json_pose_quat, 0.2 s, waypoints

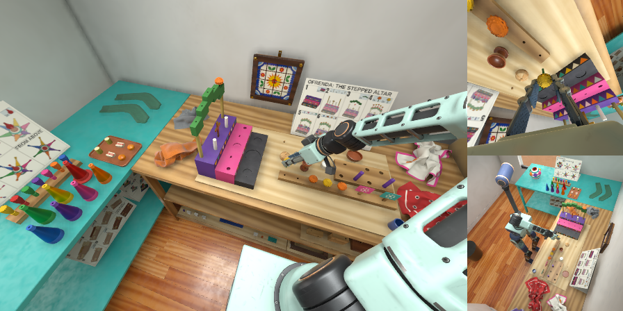R 489 69 148, 25 40 -88, -86 51 -1, 34. Base. Camera -8 157 751, 59 19 -79, 30 -95 0
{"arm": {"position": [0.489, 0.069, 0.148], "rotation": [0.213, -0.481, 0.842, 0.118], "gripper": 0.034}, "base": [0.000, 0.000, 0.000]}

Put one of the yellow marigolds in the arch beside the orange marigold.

{"arm": {"position": [0.496, 0.093, 0.186], "rotation": [0.215, -0.470, 0.848, 0.115], "gripper": 0.031}}
